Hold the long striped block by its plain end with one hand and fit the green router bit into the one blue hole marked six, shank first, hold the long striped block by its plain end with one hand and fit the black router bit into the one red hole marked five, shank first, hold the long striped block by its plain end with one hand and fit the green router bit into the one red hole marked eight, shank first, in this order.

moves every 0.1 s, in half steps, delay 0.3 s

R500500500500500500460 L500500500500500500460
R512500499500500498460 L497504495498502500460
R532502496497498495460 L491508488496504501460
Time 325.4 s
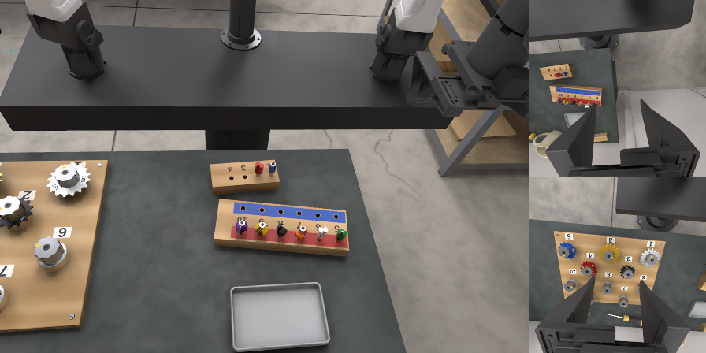C554 R405596343499600500600501509075 L571588354499600500600501510075

R552504493494498493460 L484514479494508500471
R570508492493498489472 L479518472490512501500
R591512491490496486500 L474522463486514502500
R611516490490496484500 L468526455480516501500
R621516490490496484500 L464532449478518502500
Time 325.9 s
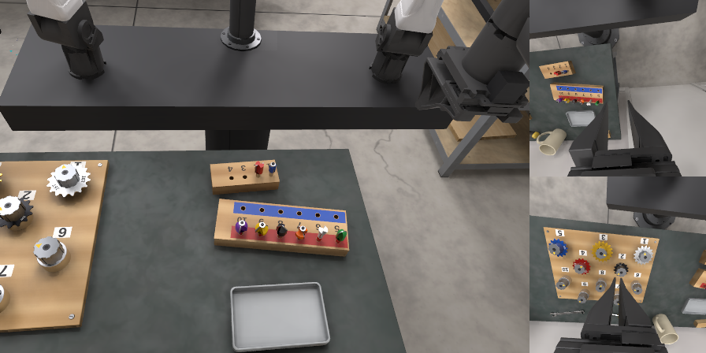C554 R413597342503600498599498510000 L569589351499600496600501506025

R622516492492496484500 L461536446476520502500
R620518492491496482500 L464538447476522502500
R617524491494496483500 L463538452476522502500
R615530491494496483500 L464542456476520502500
R616532493492496484500 L464544456476520502500
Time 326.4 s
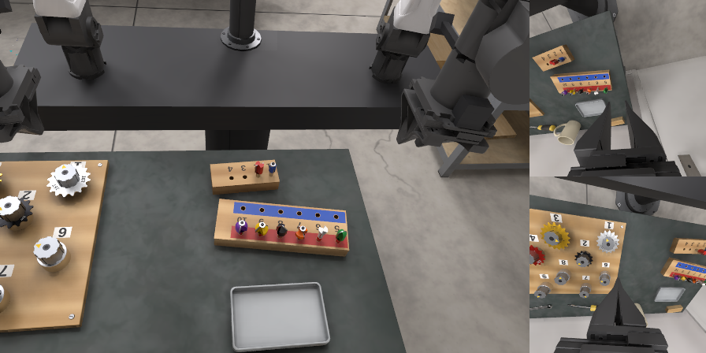C554 R441601339517598490598485515000 L560596338495597478600503490024

R616536495491496482500 L465546459476520504500
R618538493491494482500 L465546461476520504500
R613542492492494484500 L469552467478520502500
R612546492492496484500 L472556470478520502500
R603554492494496483500 L478556479480518501500
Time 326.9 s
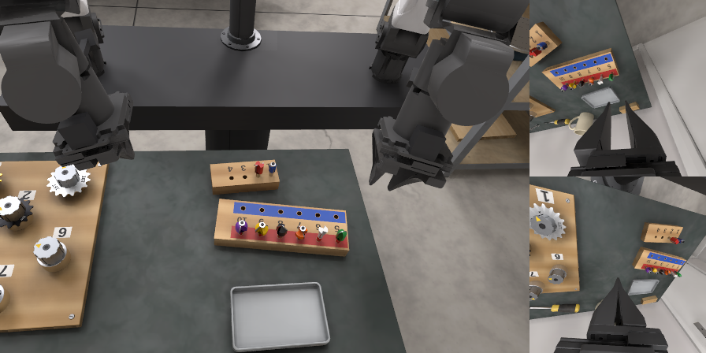C554 R473609336534592482593470521000 L551608326486589457596501471024

R593560491494496485500 L484550486482516502500
R573562494495496487500 L490542492486514502500
R545558499495496489500 L497536497490510501500
R521548503 L500528500494506500500
R507534504 L501522504
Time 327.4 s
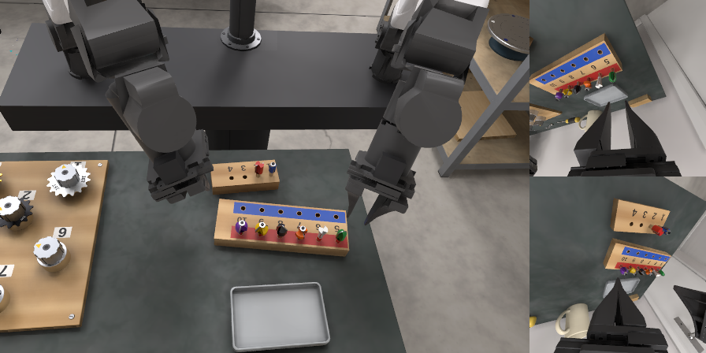C554 R496621333546586477588460526000 L546619321479581446591497459024

R503520503500500498500 L503514503
L499510502
hold
hold
R503506503
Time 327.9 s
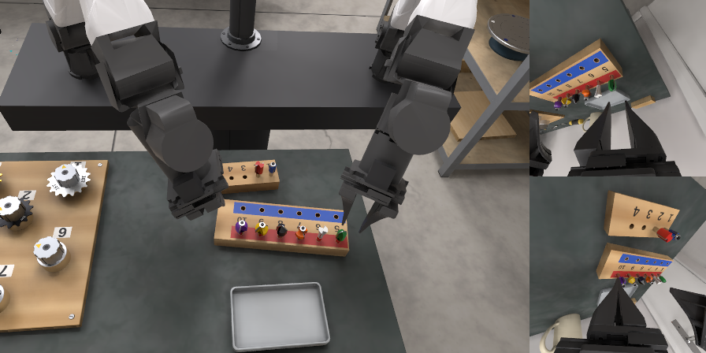C554 R500629333550583476586457528000 L546624321477579443590495456024

R506516499504498499500 L497506503500500502500
R507528496503498497500 L493512504
R505536497 L492520502500498502500
R501536496 L488526501500498502500
R498532499501500498500 L492530502500498502500
R494532501502500501500 L496530501
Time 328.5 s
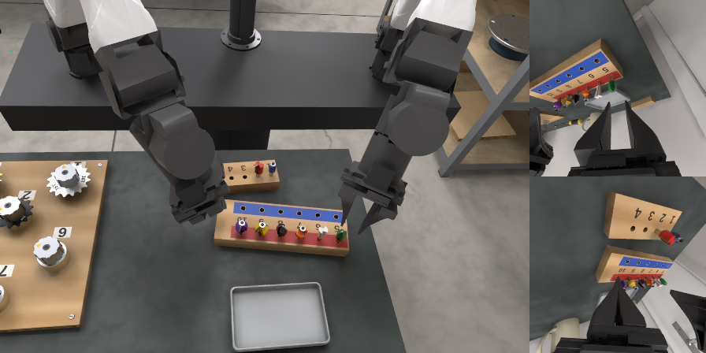C554 R500633332551583477585456528000 L545625321477579443590495457024

R483536513506500509500 L499526502
R470546526512500515500 L499524502
R447570542519502526500 L499520502
R431590561526502537500 L498516500
R427594564528502538500 L498510500
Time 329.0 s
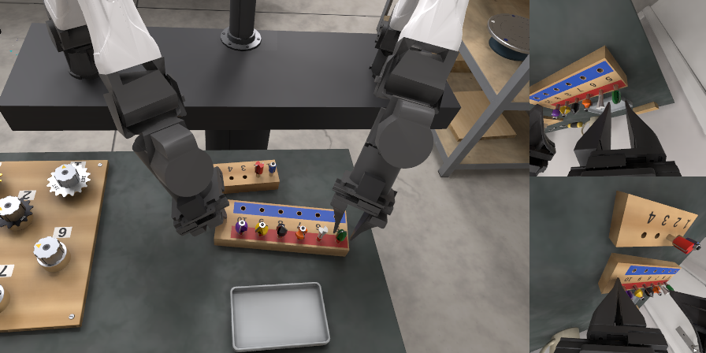C554 R500638332551583478585455528000 L544631321476578442590496457024

R425592562
hold
L500504502500500500497
L500506502500500500496
R425592562
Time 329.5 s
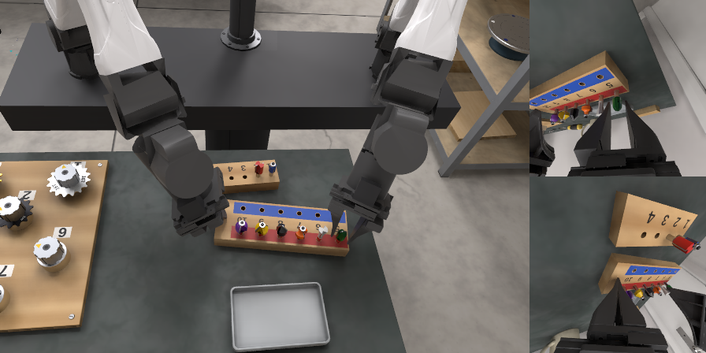C554 R500638332551584479585456528000 L544633321476578442590496457024

L499504502500500500497
hold
L500502502500500500497
hold
L499502502500500500497
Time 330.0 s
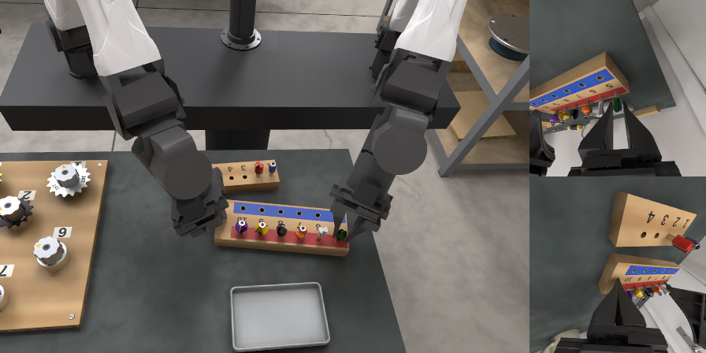C554 R500638332551583479585455528000 L544633321476578442590496457017

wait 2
L500500500500500500496
L499490496498500500509
L496478491496500501500
L494470491494500501500
L496466491
L496464491
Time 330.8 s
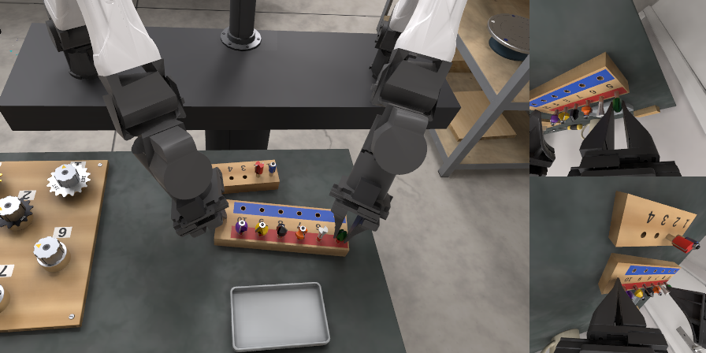C554 R500638332551583479585455528000 L544633321476578442591496458015

L496464491
L498464490
L498466492496500501500
L497478497498500500500
hold
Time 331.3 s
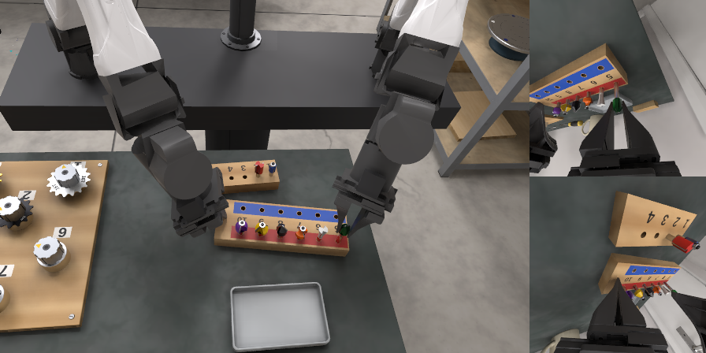C554 R500638332551583479585455528000 L544627320476577441591496458015

hold
hold
L495488505498500499490
L491484515497502497500
L481482530493502489500
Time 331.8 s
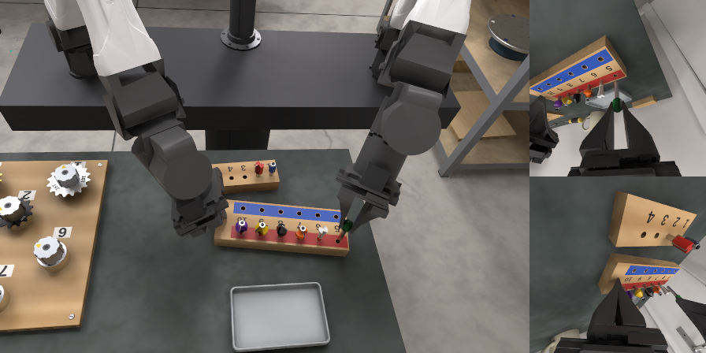C554 R500638332551583479585455528000 L544625320476577441591496458015

L473484542490502484500
L469492547490504484500
L472500542490502486500
L478512528493502489500
L486520516496500493500
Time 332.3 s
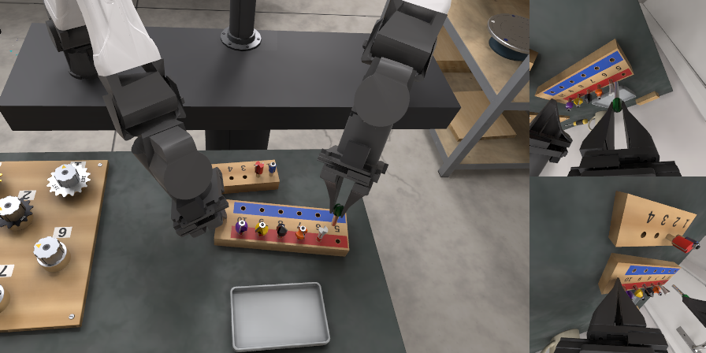C554 R500638332551583479585455528000 L539622327481576438589487456014

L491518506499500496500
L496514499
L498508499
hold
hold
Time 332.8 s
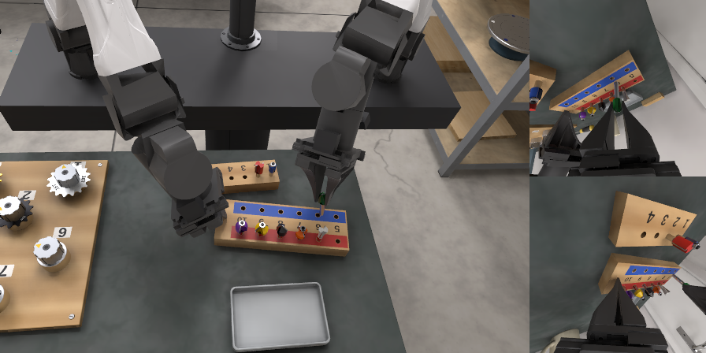C554 R500638332551583479585455528000 L536625333486576437587479456014

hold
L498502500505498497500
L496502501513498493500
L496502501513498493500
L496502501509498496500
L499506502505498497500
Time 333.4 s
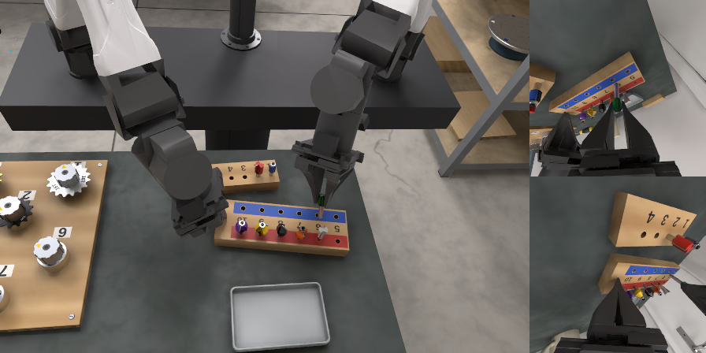C554 R500638332551583479585455528000 L536626333487577438587479456014

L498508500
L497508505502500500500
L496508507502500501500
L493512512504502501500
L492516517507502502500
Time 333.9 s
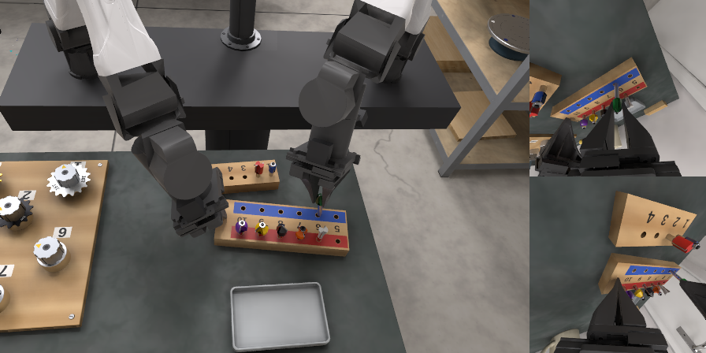C554 R500638332551583479585455528000 L535628334491582444587479455014

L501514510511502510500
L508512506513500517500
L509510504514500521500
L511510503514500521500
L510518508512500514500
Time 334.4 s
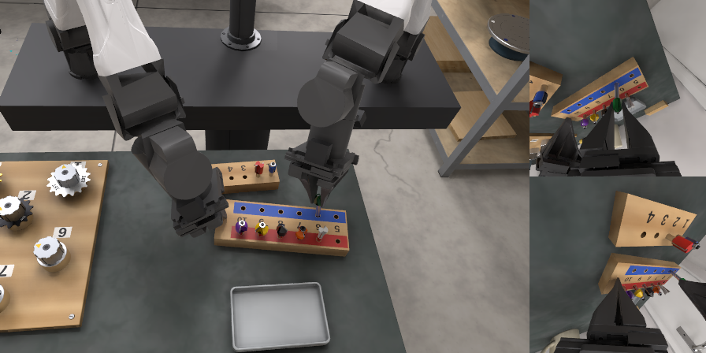C554 R500638332551583479585455528000 L535628334489583445587481455014

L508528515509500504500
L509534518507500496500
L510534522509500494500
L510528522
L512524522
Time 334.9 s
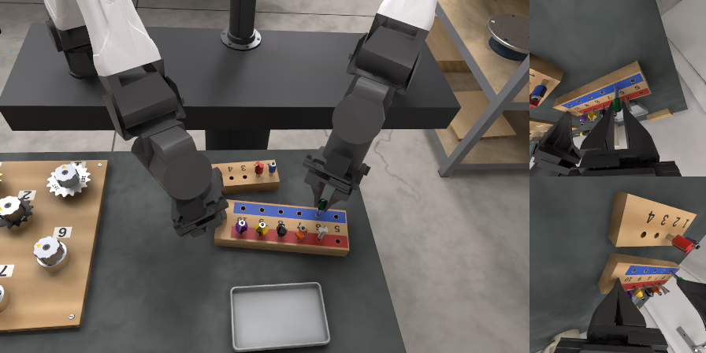C554 R500638332551583479585455528000 L536631333478584450589496454014

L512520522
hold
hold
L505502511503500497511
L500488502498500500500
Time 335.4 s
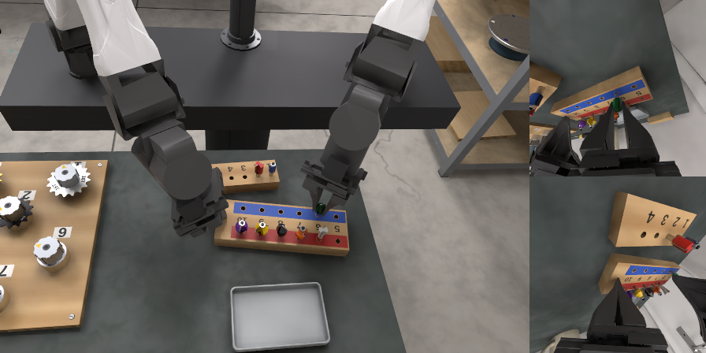C554 R500638332551583479585455528000 L536634333478584450589496454014

L500476502498498500500
L499468504498500500500
L498456500
L488448493
L465452478495500503500
L444466465493500504500
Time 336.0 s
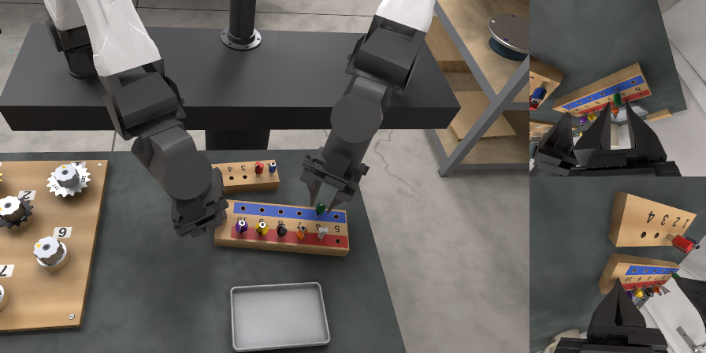C554 R500638332551583479585455528000 L536630333478583449589496455025

L433484457491500506500
L434502459491500506500
L453522471495500503500
L473532482
L488530493498500500500
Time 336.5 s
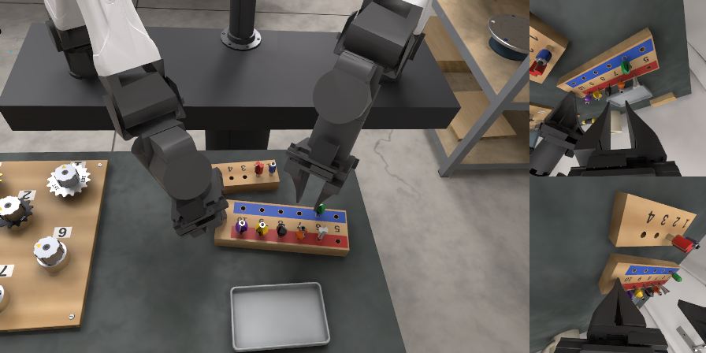C554 R500638332551583479585455528000 L525621326475579444589496455025

L493522496
L495512497
L498508500
hold
hold
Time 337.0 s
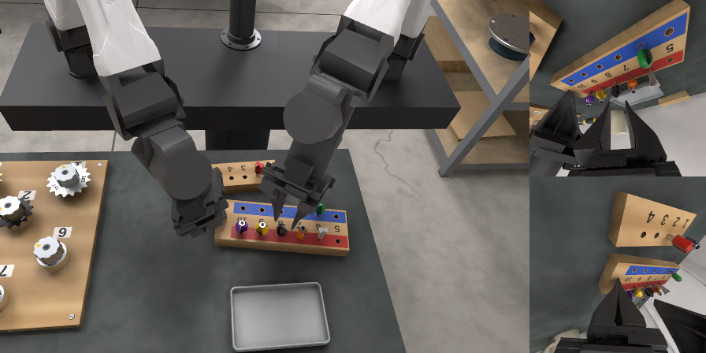C554 R500638332551583479585455528000 L520626323474577442589496455025

L498510499502500500500
L496516499
L495522497
L499524496
L496522499
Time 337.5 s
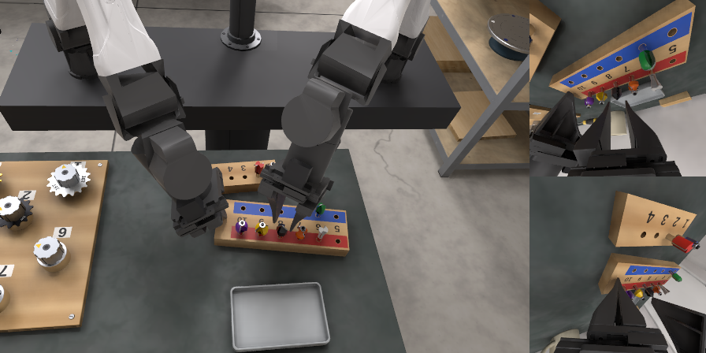C554 R500638332551583479585455528000 L520628323474578443589496454025

L498518500
hold
hold
hold
L500506502500500500497
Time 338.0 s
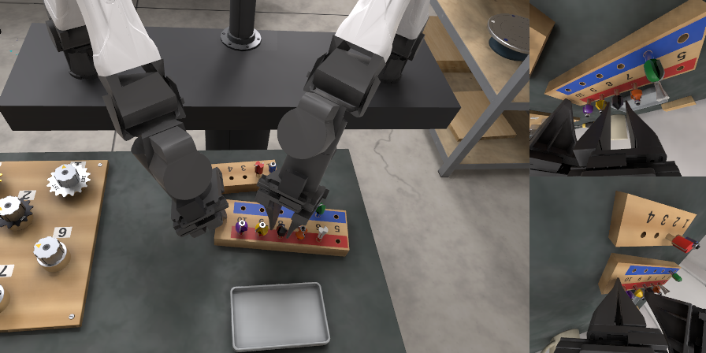C554 R500638332551583479585455528000 L519632322474577443589497455025

L500506502500500500496
hold
L500504500502500500497
hold
L499504502500502500497
hold
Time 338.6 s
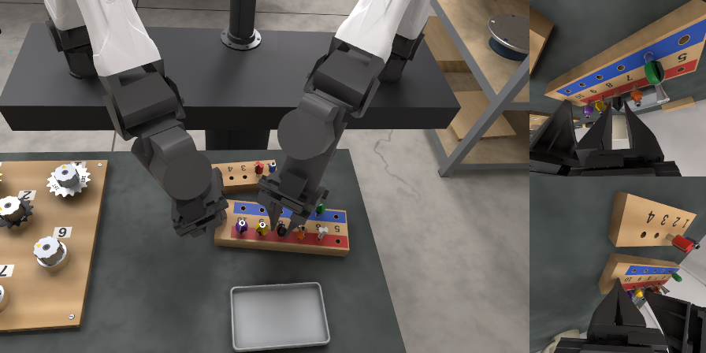C554 R500638332551583479585455528000 L519632322473577442589497454021

hold
L498496499500500502500
L497482495499500502500
L494472493497500503500
L493466496
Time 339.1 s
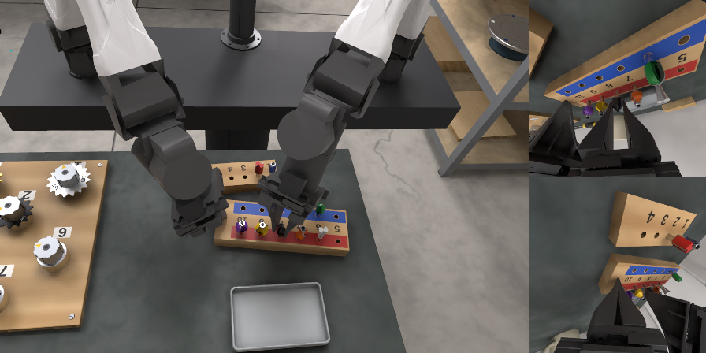C554 R500638332551583479585455528000 L519632322473577442589497454017

L493466496
L496464493
L497464495
L493464498
L497472497
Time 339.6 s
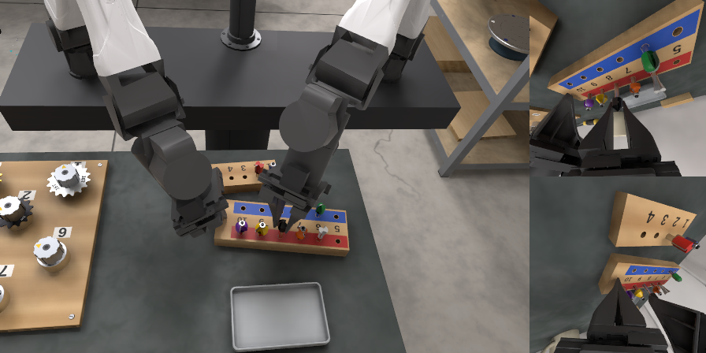C554 R500638332551583479585455528000 L519628322473577442589497454017

L497482497
hold
hold
L503480489499500502492
L513470478499498504492
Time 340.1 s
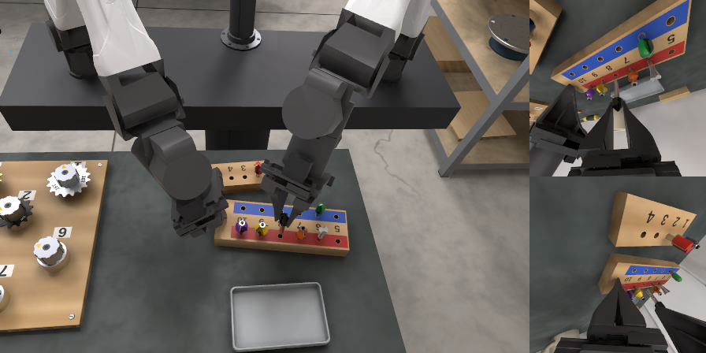C554 R500638332551583479585455528000 L519623322473577442589497454017

L532464465500498508492
L555468457503498512500
L580480467505498513500
L594492488508498515500
L586502513507498513500
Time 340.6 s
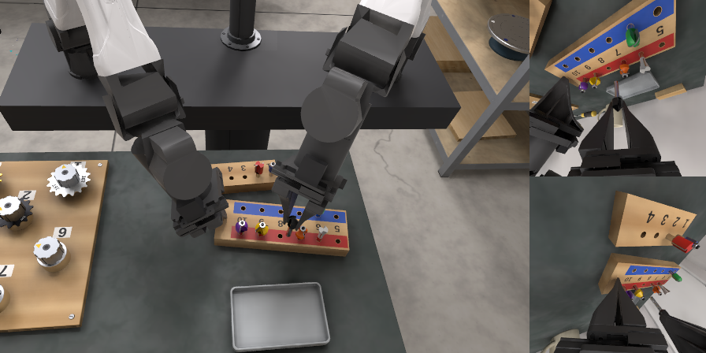C554 R500638332551583479585455528000 L526619316470577443589501455016

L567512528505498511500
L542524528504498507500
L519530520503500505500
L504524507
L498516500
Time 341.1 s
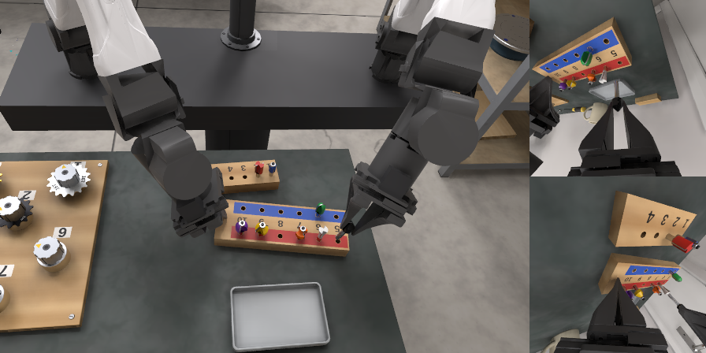C554 R500638332551583479585455528000 L544622319465577447590512458016

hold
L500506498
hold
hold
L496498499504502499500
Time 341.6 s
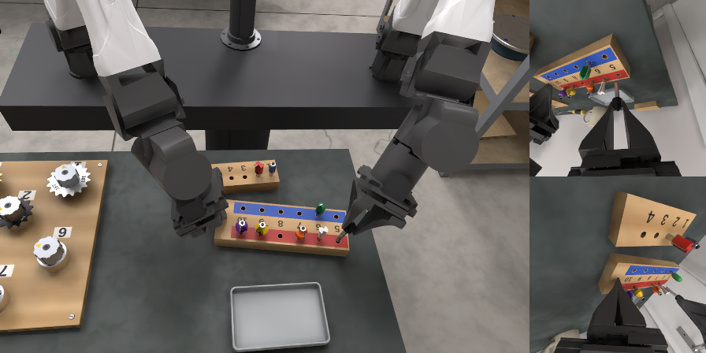C554 R500638332551583479585455528000 L545625320464577447590513458016

L492494500507504496500
L493492498513504493500
L494494500515504492500
L496498499513504493500
L500506500509502494500
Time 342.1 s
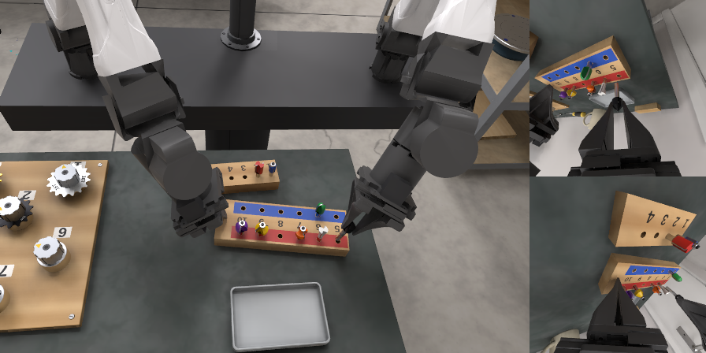C554 R500638332551583479585455528000 L544625320465580451589513457016

L503514497
L505516497502500500500
L503512497
L501506498
hold
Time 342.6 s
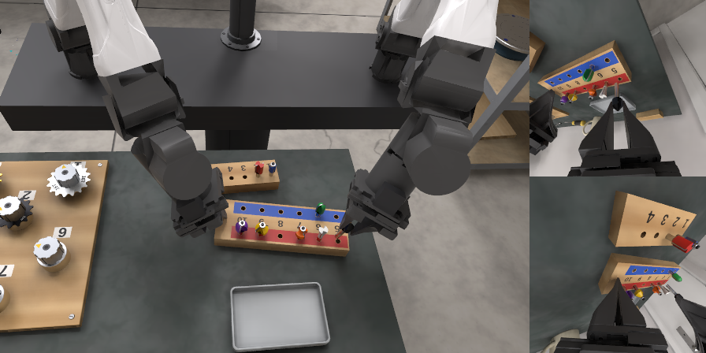C554 R500638332551583479585455528000 L545627320468585459589513457016

hold
L503506497500498500500
L505512497
L506514499
L504512501
L506508500
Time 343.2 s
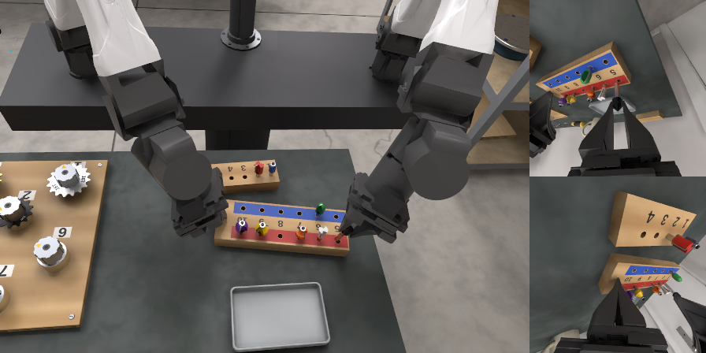C554 R500638332551583479585455528000 L545628320468585459589513457016

L510506499501498498500
L513510503503498495500
L516512504502498491500
L510508506497498486500
L501504510493498481500
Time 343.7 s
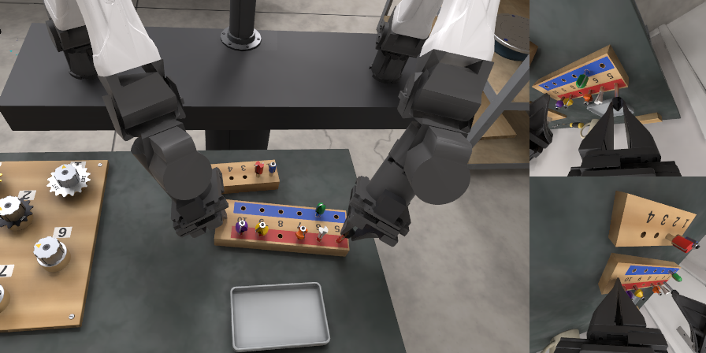C554 R500638332551583479585455528000 L546630320469586459590513458016

L498500509490498476500
L494502510490500478500
L499514511496500484500
L503526512504500491500
L507532513
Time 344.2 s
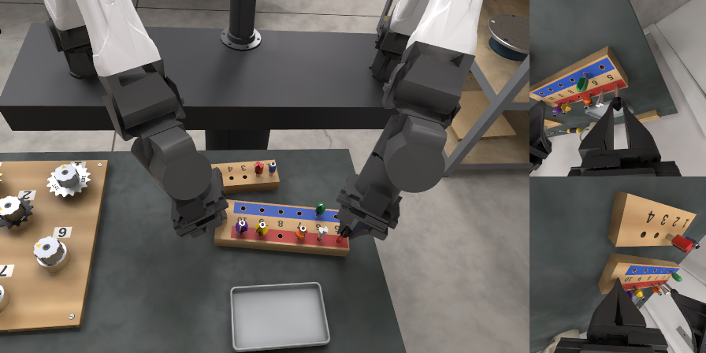C554 R500638332551583479585455528000 L544629321478586454590500457016

L512534515508498498500
L510528516
L510522516509500496500
hold
hold
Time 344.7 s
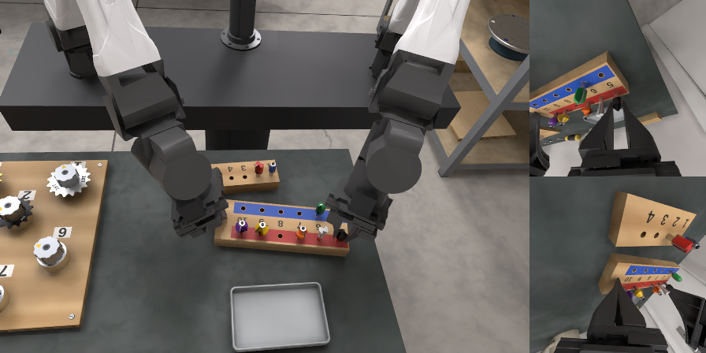C554 R500638332551583479585455528000 L544634321481586452591497458016

L506504507502498500510
L503488497499498502509
L503476495496498501500
L502464500
L498456507496500501500
L490454517493502504500
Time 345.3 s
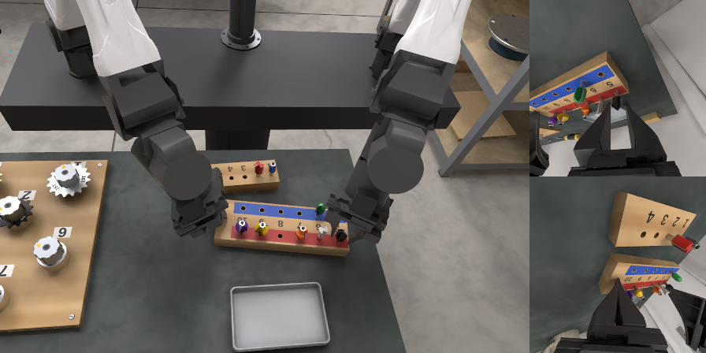C554 R500638332551583479585455528000 L544633321481586452591497458025

L478460535485504506500
L470472551481506507503
L470492551483506506500
L476510537489504505500
L489522521497500503500
